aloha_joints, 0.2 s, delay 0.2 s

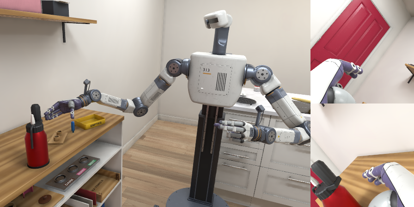R joints 1 36 37 91 49 -39 57, 557 -637 160, 89 31 -34, 35 -94 6, 96, tips 15 -12 123, 21 106 124, 4 106 125, -13 107 122, -28 104 102. L joints 18 43 -35 117 36 2 82, 526 66 231, 19 -98 1, -91 -17 -38, 96, tips 15 12 123, 23 -106 124, 6 -106 125, -10 -40 67, -22 -39 60. Torso joints 723. Base. Camera 1361 81 546, -91 -29 -29, -32 94 6
[0.310, 0.754, -0.609, 2.039, 0.635, 0.031, 1.432, 1.00, 0.015, 0.012, 0.123, 0.023, -0.106, 0.124, 0.006, -0.106, 0.125, -0.010, -0.040, 0.067, -0.022, -0.039, 0.060, 0.021, 0.636, 0.652, 1.587, 0.860, -0.672, 0.987, 1.00, 0.015, -0.012, 0.123, 0.021, 0.106, 0.124, 0.004, 0.106, 0.125, -0.013, 0.107, 0.122, -0.028, 0.104, 0.102, 0.723, 0.000, 0.000, 0.000]

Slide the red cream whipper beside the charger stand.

[0.310, 0.756, -0.609, 2.040, 0.635, 0.033, 1.433, 1.00, 0.015, 0.012, 0.123, 0.023, -0.106, 0.124, 0.005, -0.106, 0.125, -0.010, -0.041, 0.066, -0.021, -0.039, 0.060, 0.239, 0.705, 0.494, 1.305, 0.850, -0.655, 0.949, 1.00, 0.015, -0.012, 0.123, 0.021, 0.106, 0.124, 0.004, 0.106, 0.125, -0.013, 0.107, 0.122, -0.028, 0.104, 0.102, 0.723, 0.000, 0.000, 0.000]
